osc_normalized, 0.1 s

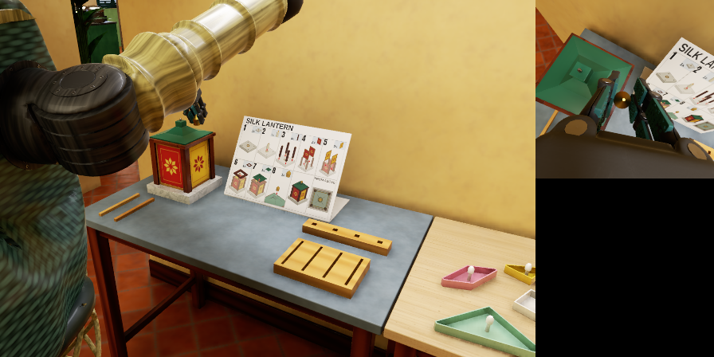R 923 -75 304, 57 -9 -81, -15 -99 0, 26. Base. Camera -474 -565 718, 90 16 -41, 17 -98 0

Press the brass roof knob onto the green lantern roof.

[0.032, 0.065, 0.033, 0.000, 0.000, 0.000, 1.00, 0.000, 0.000, 0.000]
